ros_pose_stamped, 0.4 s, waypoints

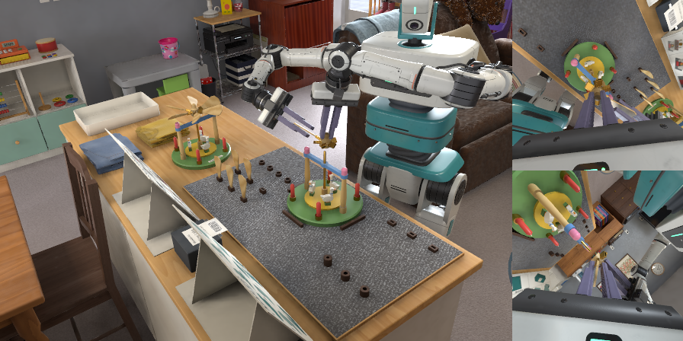R 393 -180 269, 6 96 -28, -58 27 77, 16. L 398 -105 279, -7 -23 -97, 67 -74 13, 15. Base. Camera 1406 550 889, -62 -59 -52, -66 75 -7
right_pose: {position: {x: 0.3931, y: -0.1800, z: 0.2687}, orientation: {x: -0.228, y: 0.768, z: 0.561, w: 0.208}}
right_gripper: {position: 0.0161}
left_pose: {position: {x: 0.3980, y: -0.1051, z: 0.2791}, orientation: {x: 0.929, y: 0.350, z: -0.075, w: 0.097}}
left_gripper: {position: 0.0147}
base: {forward: 0.0000, left: 0.0000, turn_left: 0.000}

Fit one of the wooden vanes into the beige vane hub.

right_pose: {position: {x: 0.3920, y: -0.1985, z: 0.2745}, orientation: {x: -0.228, y: 0.769, z: 0.561, w: 0.208}}
left_pose: {position: {x: 0.3981, y: -0.1048, z: 0.2789}, orientation: {x: 0.928, y: 0.350, z: -0.076, w: 0.097}}
left_gripper: {position: 0.0003}
